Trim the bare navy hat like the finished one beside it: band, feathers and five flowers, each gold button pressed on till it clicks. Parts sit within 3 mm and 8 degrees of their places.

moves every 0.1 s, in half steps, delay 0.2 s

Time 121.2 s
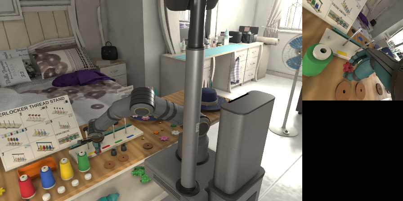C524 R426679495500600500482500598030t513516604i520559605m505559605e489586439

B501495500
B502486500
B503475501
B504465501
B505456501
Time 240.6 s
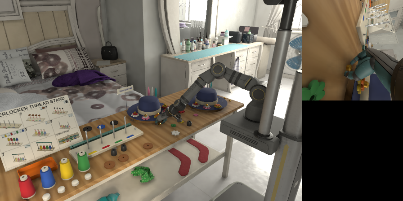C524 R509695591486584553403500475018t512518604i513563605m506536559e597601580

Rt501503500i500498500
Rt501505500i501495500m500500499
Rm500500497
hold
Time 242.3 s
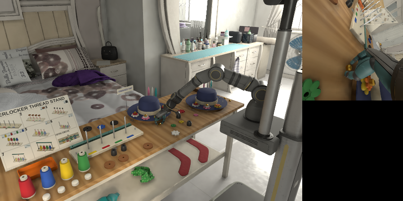C524 R509695592495599517403500475015t512520604i513560605m506537560e590600565

R501500502485500495500m500500498
R501500504487500496500t500497500i500502500m500500502
R501500502489500497500m500500502
hold
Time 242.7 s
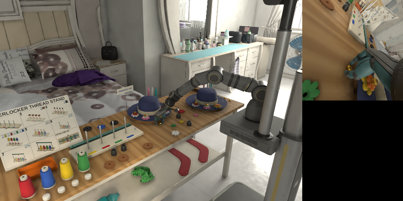C524 R508695592499600507403500475012t513522604i513558605m506537560e589603566

Rm500500501
Ri499502501
hold
R502494501
R501476502496500499500
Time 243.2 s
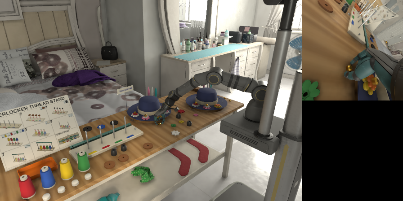C524 R509695592500600503403500475017t512519604i513560605m506536562e589604566

R501456502494500498500
R501442502i501500500
R500444500i500499499
R500460500
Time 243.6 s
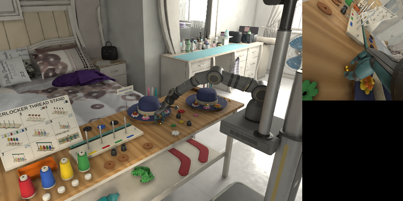C524 R509690592500600501403500475018t512519604i512561606m506536562e590602566

R500476500i500499500
hold
hold
hold
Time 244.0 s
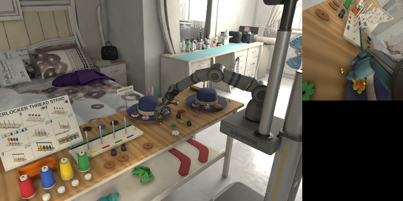C524 R509685592500600501403501475017t512518604i513560605m506536562e590599565

hold
Rt500499500i500502500m499500501
Rt500492502i501507501m499501511
Rt500482501i503516501m498514531
Rt501479500i505520500m499539540
Rt501480498i504518499m500549531
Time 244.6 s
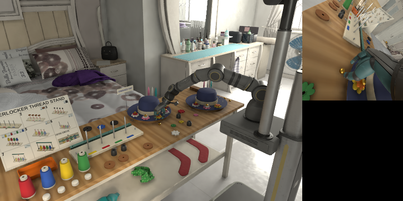C524 R509685592501600501403501475029t512511606i514568607m505537575e590599565

Ri504512498m502540513
Rt500492498
Ri502504499m501509499
hold
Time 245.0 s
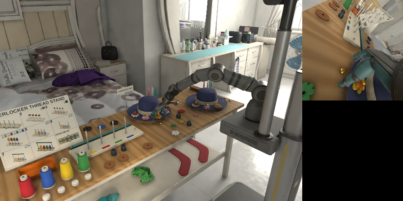C524 R509685592501600501403501475080t513492604i519585606m505586606e590599565

Rm500502500
Rt500499500
hold
hold
R501478502
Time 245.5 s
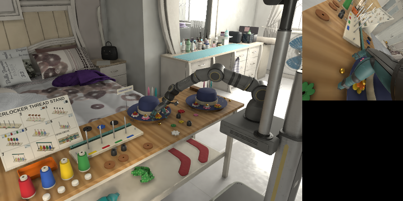C524 R509685592501600501403501475080t513489603i520588605m506590605e590599565

R501460502500498500500t500503501i500497501m500497500
R501442502500490500500t500508502i500492501m500491500
R501442502500482500500t500511501i500488501m500488500
R501478502499474502500t500512501m500489500
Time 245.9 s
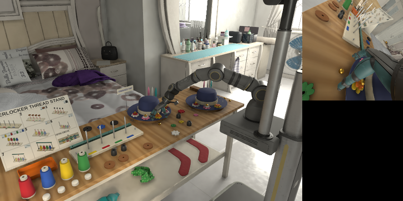C524 R508682592500600500403500475080t513490604i520587605m505588605e591597564

R499518502498472501500t500510500m500488500
R502550501498478501500t500510500i500494499m500488500
R500552500t500510500i500491500m500488500
R502538501500494500500t500510500i500490500m500489500
